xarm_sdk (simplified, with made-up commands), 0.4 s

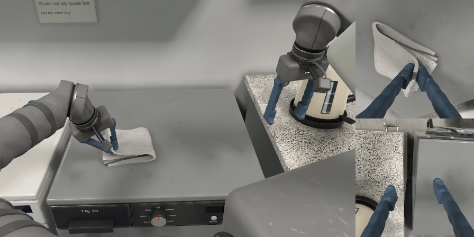R 442 -235 1062, 14 -2 -99, 14 99 0, 70. L 675 166 908, 33 -33 -88, 2 94 -34, 3. Camera -50 261 1497, 76 -32 -57, -39 -92 0
right.set_servo_cartesian([441.6, -235.3, 1062.0, 179.9, 7.9, 171.8])
right.set_gripper_position(479)
left.set_servo_cartesian([675.0, 165.7, 908.4, -159.1, 18.7, -174.4])
left.set_gripper_position(17)

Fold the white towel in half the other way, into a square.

right.set_servo_cartesian([441.7, -235.2, 1062.0, 180.0, 7.9, 171.7])
left.set_servo_cartesian([675.0, 165.8, 908.3, -159.0, 18.7, -174.3])
left.set_gripper_position(403)
